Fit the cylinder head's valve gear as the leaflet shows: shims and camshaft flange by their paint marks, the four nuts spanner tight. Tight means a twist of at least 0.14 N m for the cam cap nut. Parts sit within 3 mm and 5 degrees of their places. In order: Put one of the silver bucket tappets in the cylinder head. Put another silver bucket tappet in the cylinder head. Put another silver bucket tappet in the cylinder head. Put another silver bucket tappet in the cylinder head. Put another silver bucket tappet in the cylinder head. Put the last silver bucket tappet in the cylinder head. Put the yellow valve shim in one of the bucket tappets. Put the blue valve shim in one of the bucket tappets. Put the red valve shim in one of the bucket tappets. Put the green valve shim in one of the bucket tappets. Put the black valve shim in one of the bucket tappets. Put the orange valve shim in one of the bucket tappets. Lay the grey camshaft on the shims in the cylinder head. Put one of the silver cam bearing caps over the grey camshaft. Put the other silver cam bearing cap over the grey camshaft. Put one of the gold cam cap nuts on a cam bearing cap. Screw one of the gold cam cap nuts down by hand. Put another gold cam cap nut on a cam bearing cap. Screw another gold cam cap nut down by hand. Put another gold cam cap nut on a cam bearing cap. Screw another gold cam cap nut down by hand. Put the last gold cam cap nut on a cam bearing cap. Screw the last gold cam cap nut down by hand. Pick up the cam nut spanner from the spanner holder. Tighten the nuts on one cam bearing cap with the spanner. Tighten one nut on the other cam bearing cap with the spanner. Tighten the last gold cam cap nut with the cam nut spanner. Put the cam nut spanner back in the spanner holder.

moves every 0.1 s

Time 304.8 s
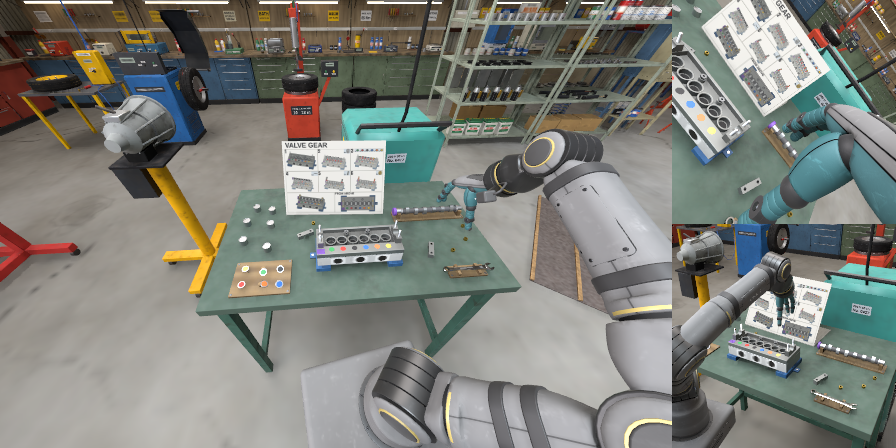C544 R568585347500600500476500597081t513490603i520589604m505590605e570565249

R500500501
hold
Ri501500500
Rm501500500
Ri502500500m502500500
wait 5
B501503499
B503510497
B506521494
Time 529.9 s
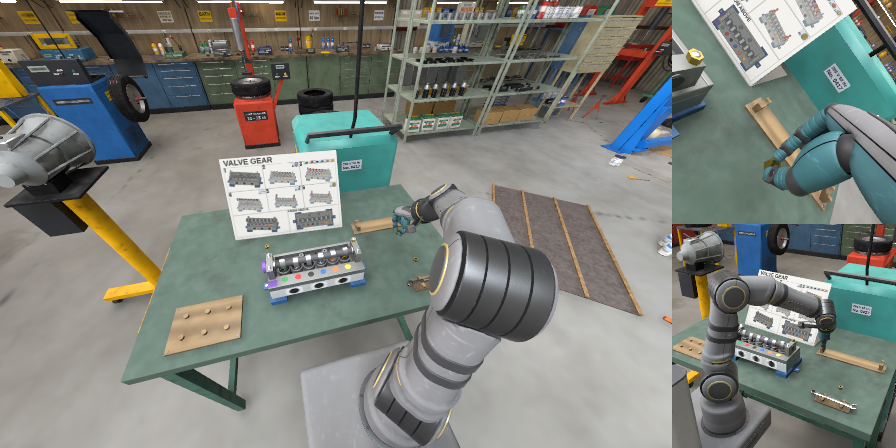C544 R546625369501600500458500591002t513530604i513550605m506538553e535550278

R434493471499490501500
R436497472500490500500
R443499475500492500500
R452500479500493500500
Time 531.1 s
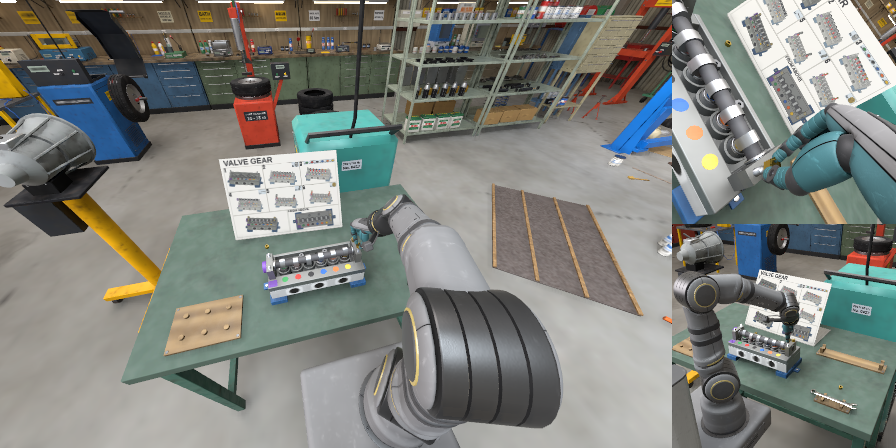C544 R517625357500600500444500583002t513530605i513550605m506538552e526549264

hold
R501504500500501501500
R501508500
R501510500500502501500
R501510501
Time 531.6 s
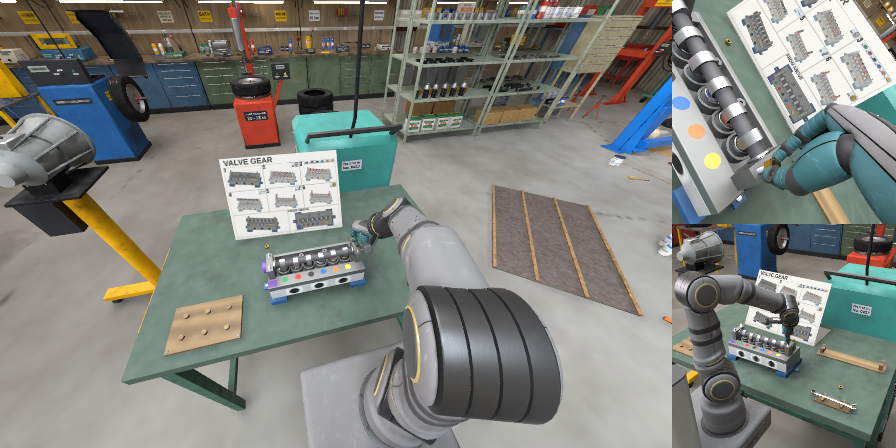C544 R517627356499600500445500584002t513530605i513550605m506538552e526549265

R500509501
R500507501500503500500
R500505501500519500500
R500503501500538500500
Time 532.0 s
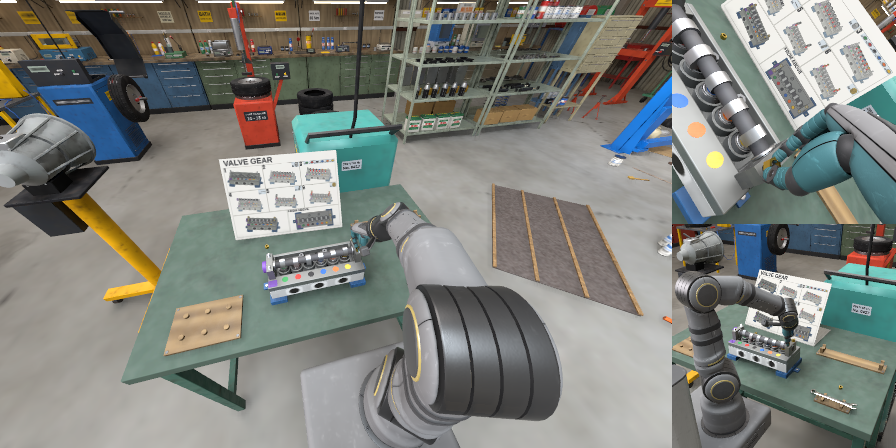C544 R517629356499600500453500588002t512530605i513550605m506538552e526549265

R500500501500553500500
R500499501500561500500e441516476
R500499501501564500500
R501501501501562500500t503510497i502490497
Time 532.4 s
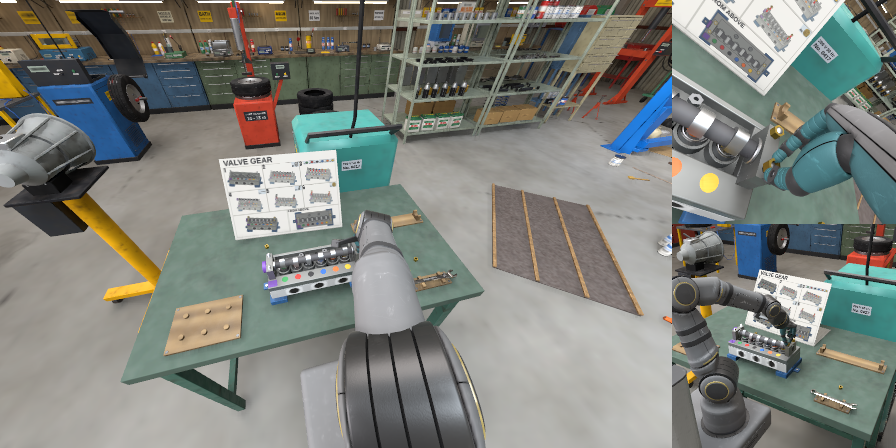C544 R516628356499600500512500599002t511530605i513550606m506538552e512552258

R501503501500547499500t501504499i500496499
R502503502500529499500t501500500i500501500
Rt501499500
R501501501t501498500i500502500
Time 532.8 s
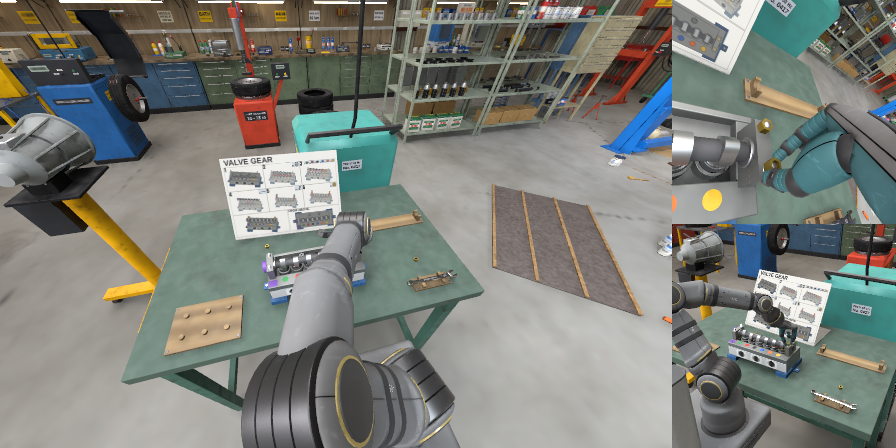C544 R517629357500600501544499590005t512527605i513551606m506538552e495561257

Rt500498500i499503500
Rt500498500i500503500
hold
Rm500500502
Rm500499506
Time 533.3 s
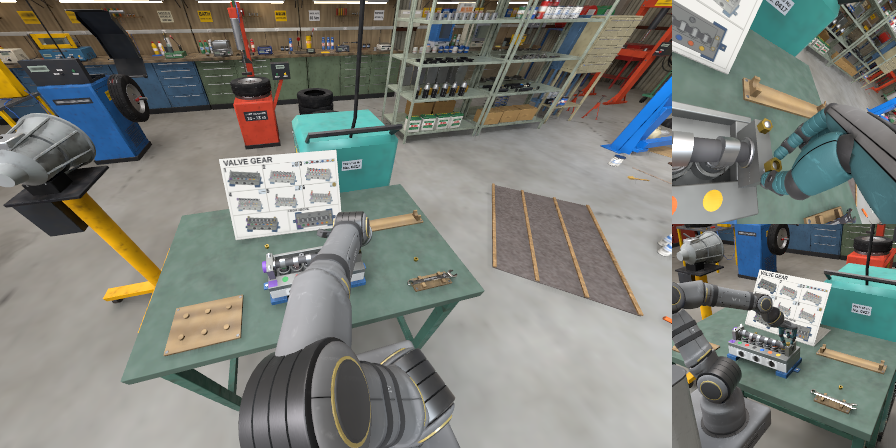C544 R517629357500600501544499590009t512525605i513554606m506537553e494561257

R502500500t501499500m500499507
R508500497499500500500
R514500494m499500504
R514499494m499500502
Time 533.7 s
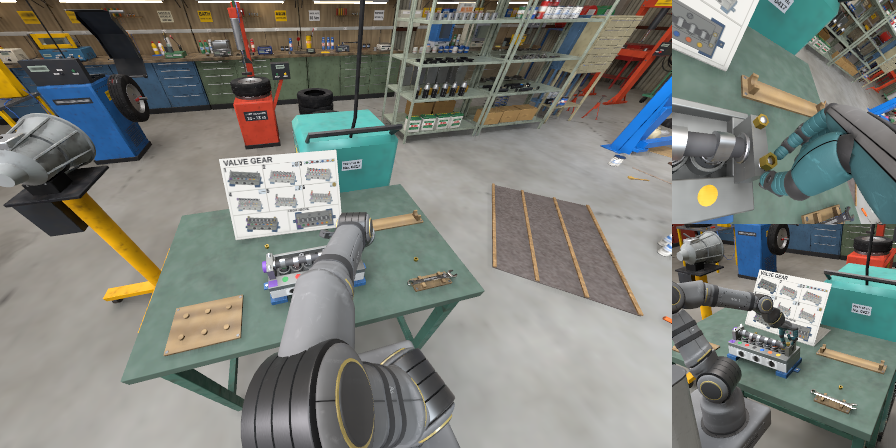C544 R518629356500600500544500590009t513524605i513555606m506536560e495561257

Rm500500502
hold
R502500500m500500501
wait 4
R502500501
hold
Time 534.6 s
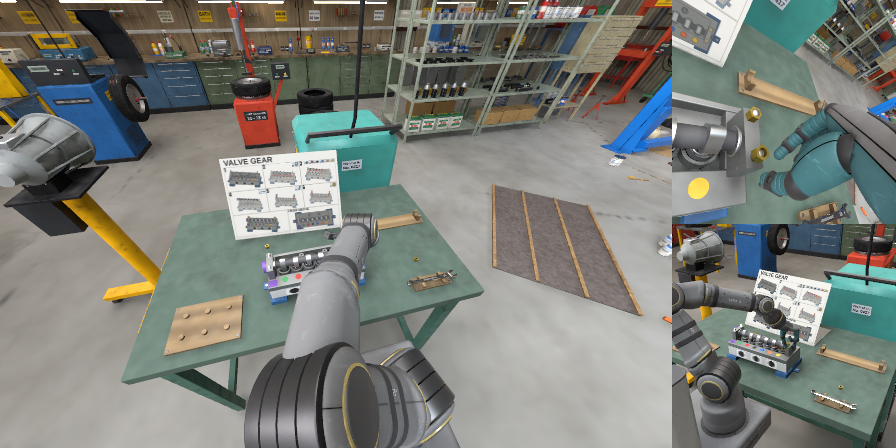C544 R521629355500600500544500590009t513524605i513555606m505536562e496560256

hold
hold
hold
R498500510
R495500518
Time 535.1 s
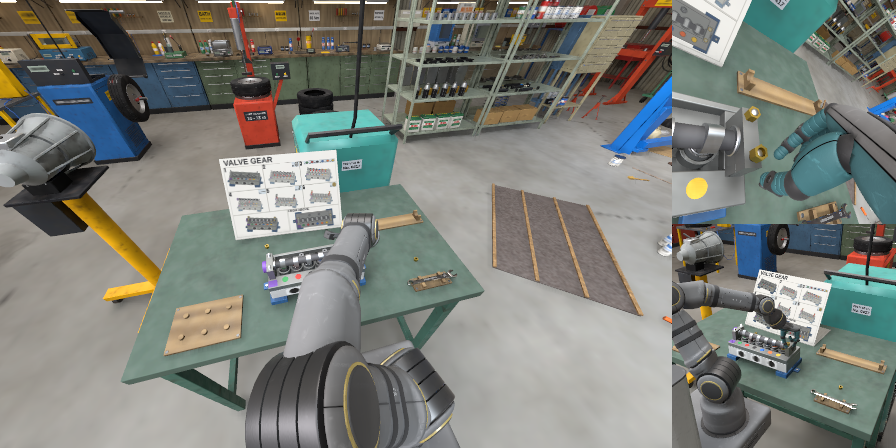C544 R521629355500600500544500590009t513524605i513555606m505536562e496560257

R487501520
R480501514e489505509
R477500500
R479500489t507504500
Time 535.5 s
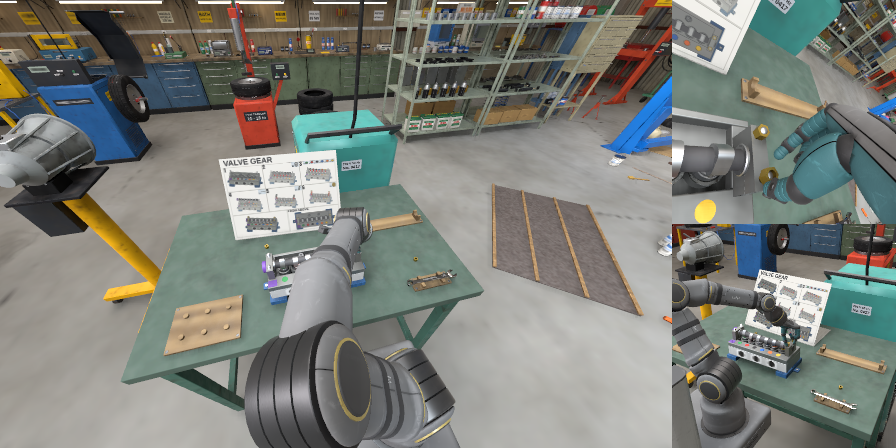C544 R516629359500600500544500590013t507520605i513555606m505536562e494561261

R492500481t508506499
R508500479t502503499
R520500488t500501500
R525501499i499498499
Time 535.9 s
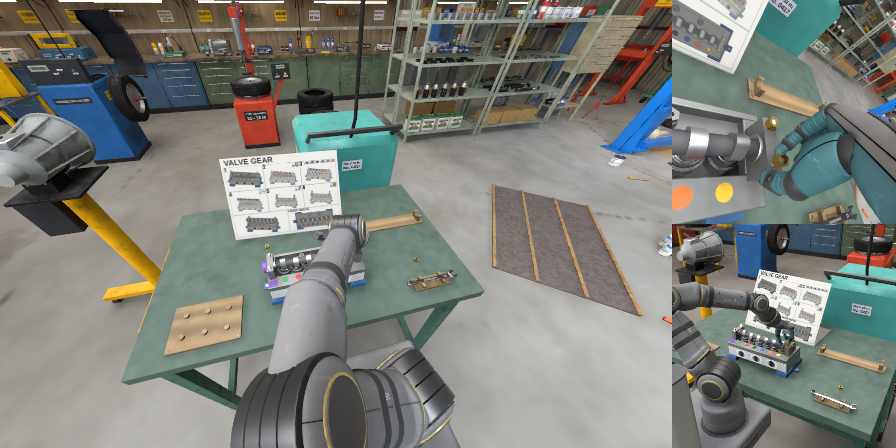C544 R515629354500600501544499590011t514525604i514560607m505536562e494562254

R521501511t499499500i499493498
R508500521
R493500522i500499500
R482500515
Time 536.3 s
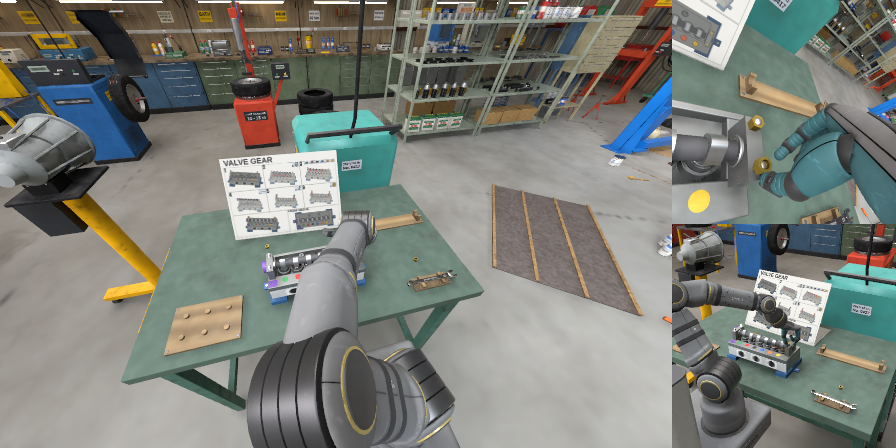C544 R519630358500600500544500590010t511523605i513554605m505536562e496560260

R478499501
R480500489t506505500
R493500481t507507499
R508500478t502503500
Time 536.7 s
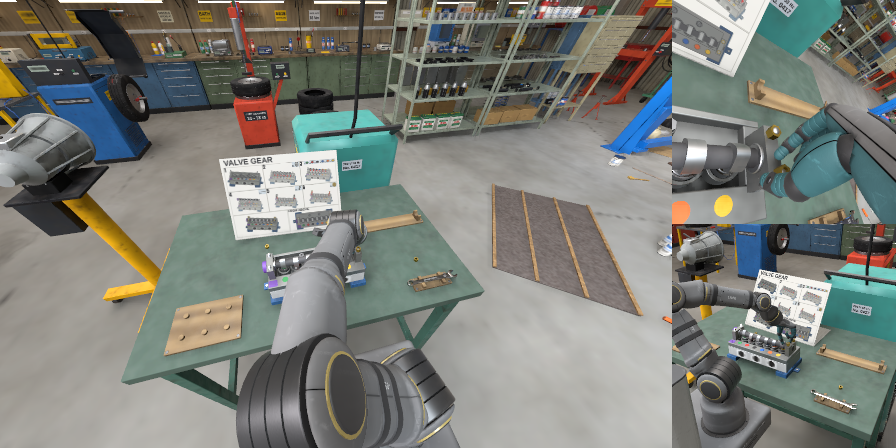C544 R514629356500600500544500590008t513524605i513554605m505536562e494562257

R519500488
R525501499t499499500
R520501511i499493499
R509500521i500495499
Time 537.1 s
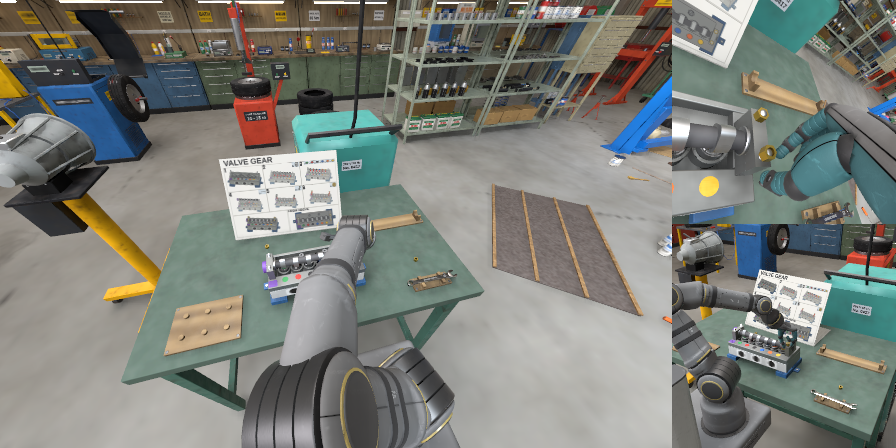C544 R519629354500600500544500590008t513525604i513555606m505536562e496560256

R493500522i500499500
R482500515
R478500501
R480500489t505505500
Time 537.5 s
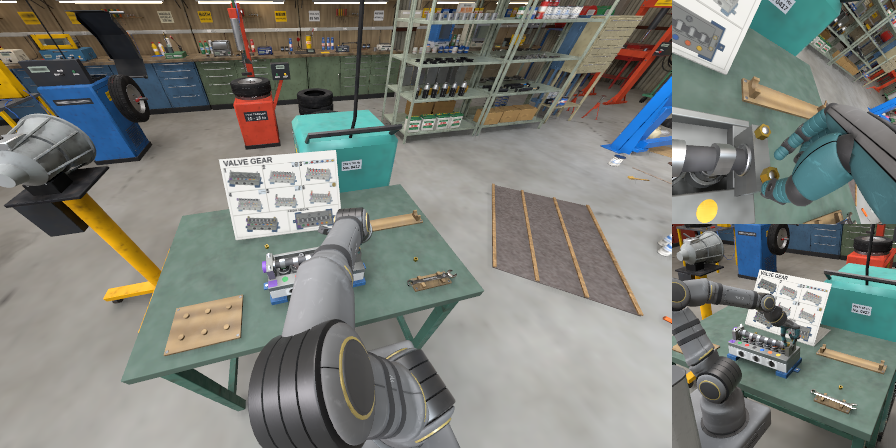C544 R517630359500600500544500590014t508519605i513554605m505536562e495560261

R493500481t506507500e494509476
R508500478t502503500
R519500488t500501500
R525501499t499499500
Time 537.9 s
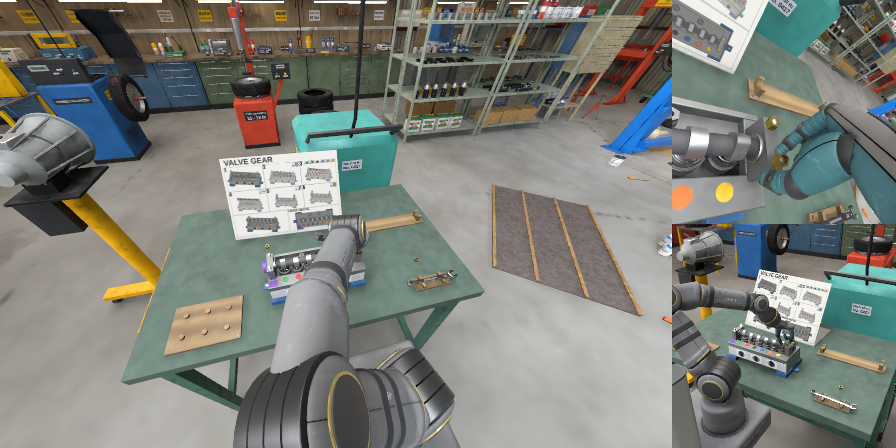C544 R516629354500600501544499590011t514525605i513560607m505536562e495562254

R521501511i499493499
R509500522i500494499
R493500522i500498500
R482500515i500500499
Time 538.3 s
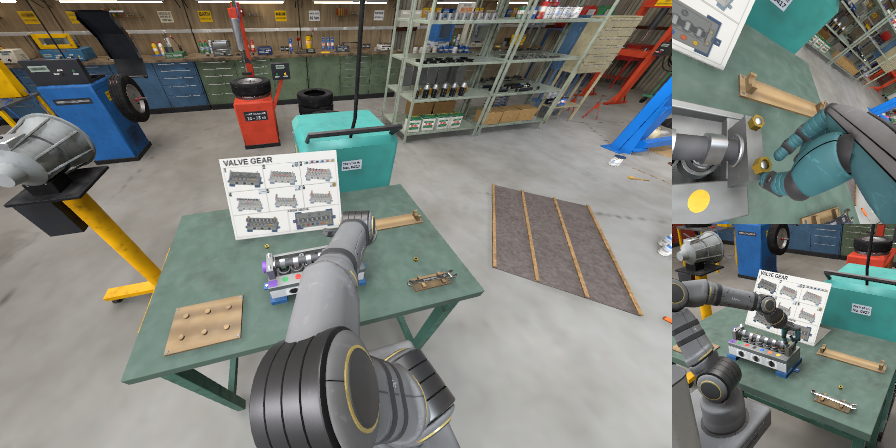C544 R519630358500600500544500590010t511522605i513553606m505536562e496559260

R478499500i500501500
R480500489t505505499
R493500481t506507499
R507500479t502503500
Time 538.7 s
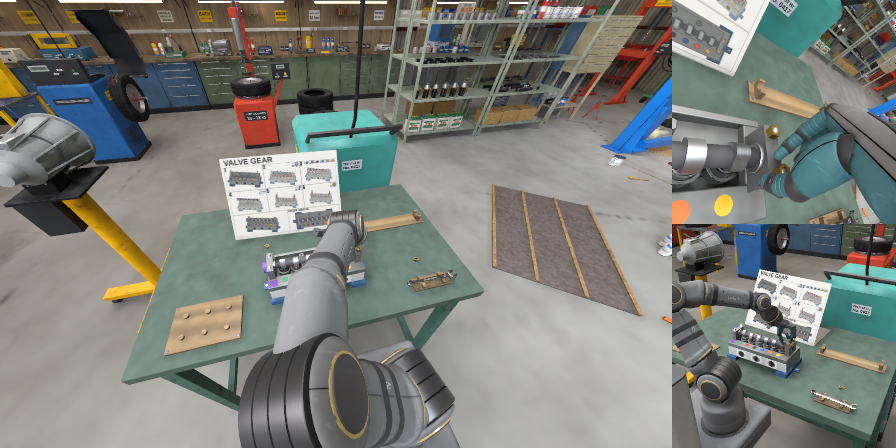C544 R514630357500600500544500590009t512524605i513554605m505536562e494561257

R519500488t500501500
R525501499t499499500
R521501511i499493499
R509500521i500495499
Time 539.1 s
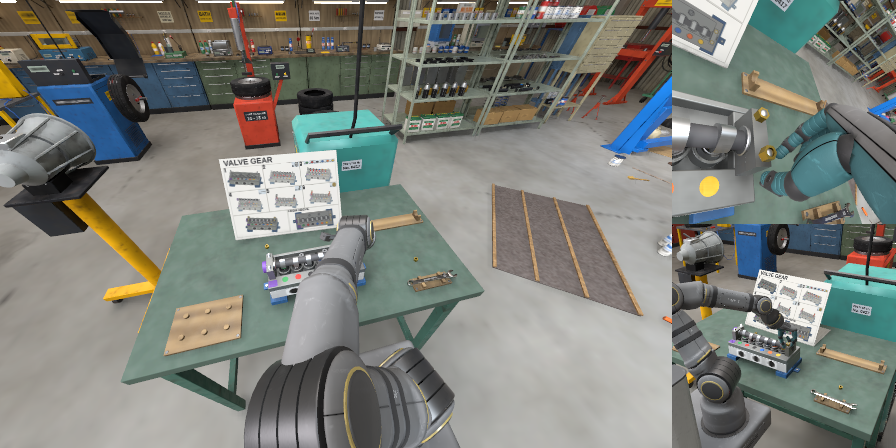C544 R519630354500600500544500590009t513525604i513555606m505536562e496560256

R493500522i500499499
R482500515
R478499501t502502500i500501500
R480500489t506505500
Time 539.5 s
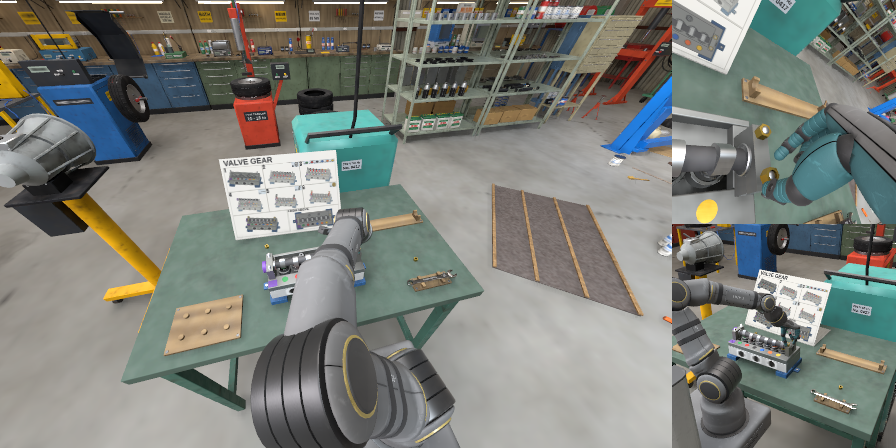C544 R516630359500600500544500590013t508519605i513554605m505536562e495560261

R492500481t507507499
R507500478t502503499
R519500488
R526501499t499499501
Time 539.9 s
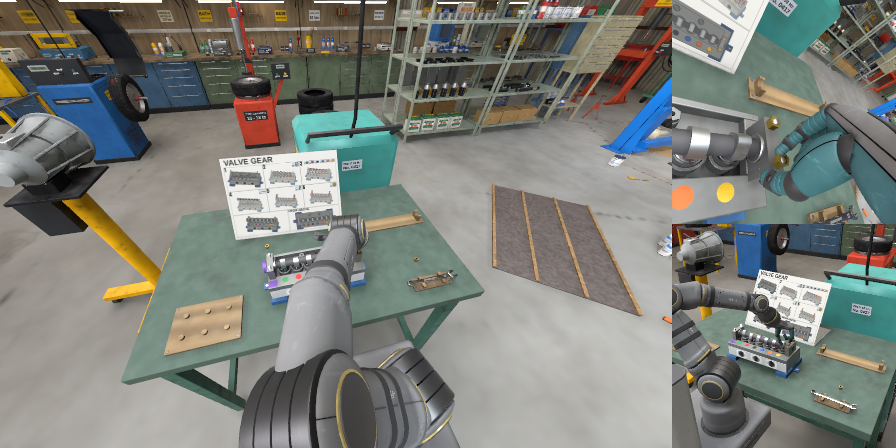C544 R515629354500600501544499590010t514526604i513560606m505536562e496561254

R522501511t499499501i499493499
R509500521i500494499
R493500522i500498500e495500521
R482500515
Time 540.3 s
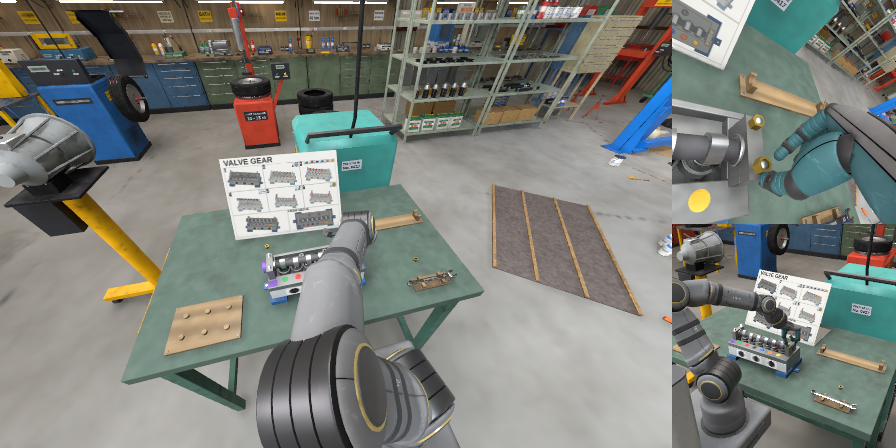C544 R519630358500600500544500590010t511523605i513553605m505536562e497559260

R478500501t501502499i500501500
R480500489t506505499
R492500481t507507499
R507500479t502503499
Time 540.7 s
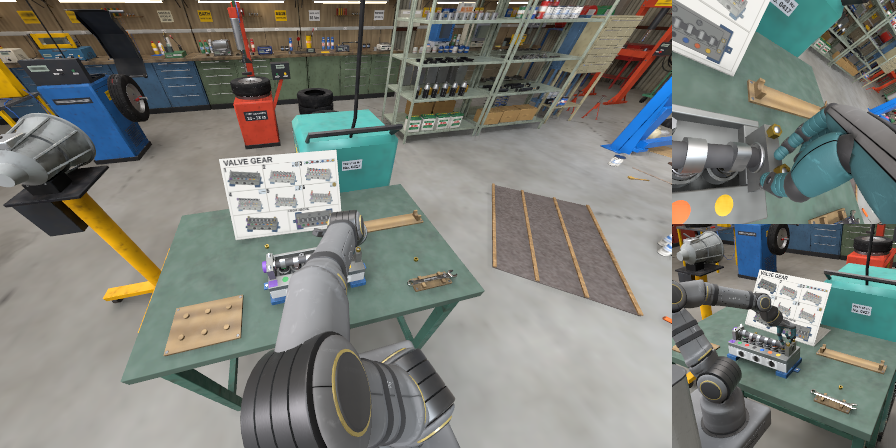C544 R514630356500600500544500590008t513524604i513554605m505536562e495561257

R519500488t499500500
R525501499t499499500
R521501511i499493499
R509500521i500494499
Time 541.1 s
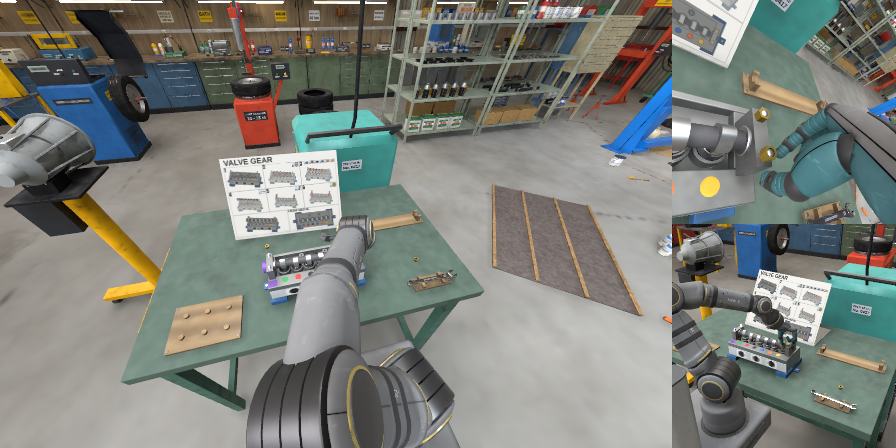C544 R518630354500600500544500590009t513525604i513556606m505536562e497560256

R493500522i500498500
R482500515
R478499501i500501500
R480500489t506505500
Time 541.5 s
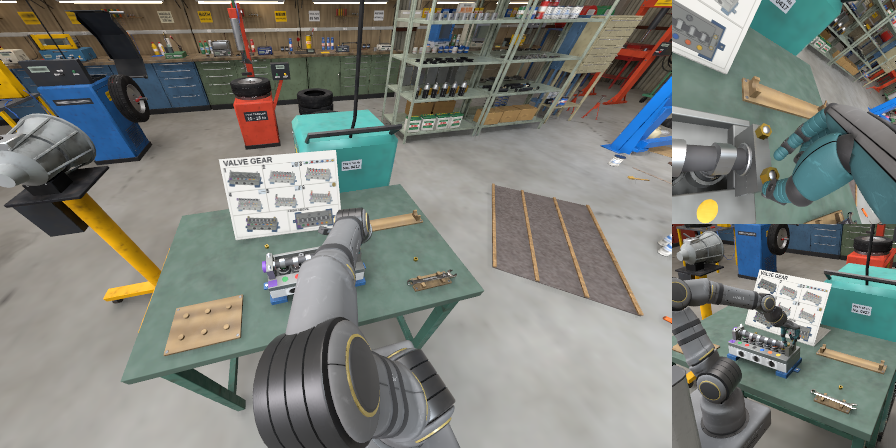C544 R516630359500600500544500590013t508519605i513553605m505536562e496559261

R493500481t507507500
R508500478t502503500
R519500488t499500500
R525501498t499499500
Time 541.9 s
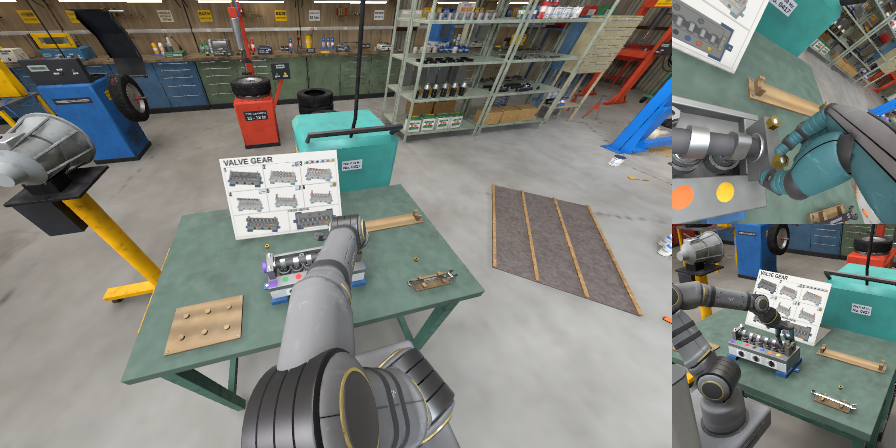C544 R515630354500600501544499590009t514525605i514558606m505536562e496561254

R523501502i499493499
Ri500494499
Ri500498500
Ri500501500
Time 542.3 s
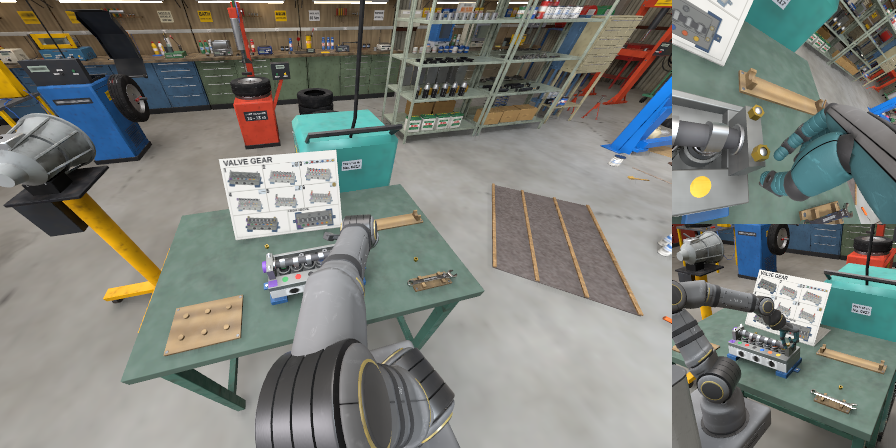C544 R521630354500600500544500590008t513525605i513553605m505536562e498559256

Ri500501500
hold
R500500502
R499500510
R496500518
R488500520
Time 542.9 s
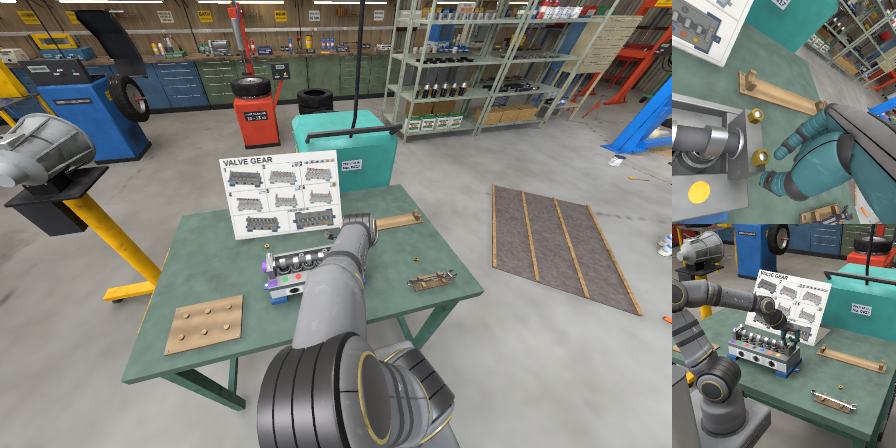C544 R520630356500600500544500590008t513524605i513554605m505536562e498558259

R480500514
R477500500
R480500489t506505499
R493500481t507507499
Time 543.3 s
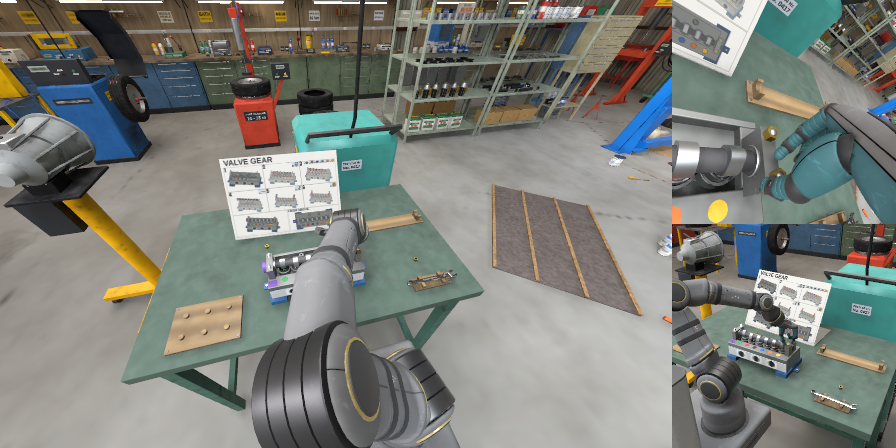C544 R515630359500600500544500590012t510521605i513554605m505536562e496560259

R508500479t502503500
R519499488t499500500
R525500499
R521501511i499493499e505493517
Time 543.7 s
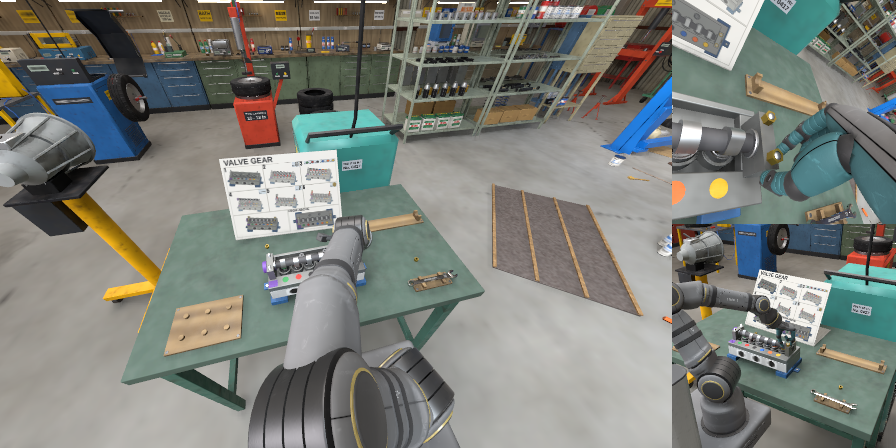C544 R517630354500600501544500590011t513525604i513560606m505536562e498560255

R509500521
R493500522i500499500
R482500514
R478500500t502502500
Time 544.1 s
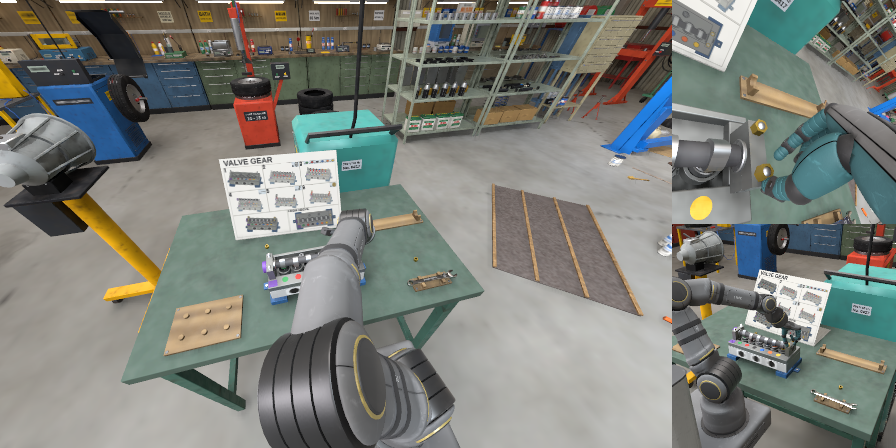C544 R518630359500600500544500590012t508521604i513554605m505536562e497559261

R480500489t506505500
R493500481t507507500
R507500479t502502500
R519499488
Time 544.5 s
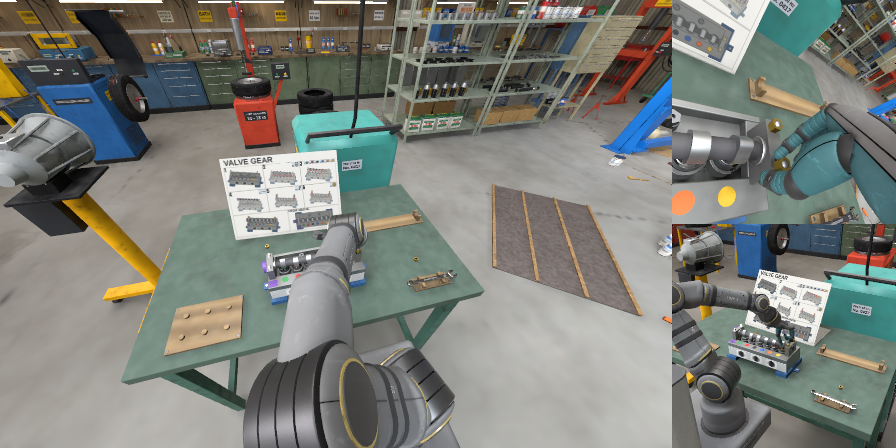C544 R514630355500600501544499590008t514525605i513556606m505536562e496561255

R525500499t499499500
R521501511i499493499
R509500521i500494499
R493500522i500499500
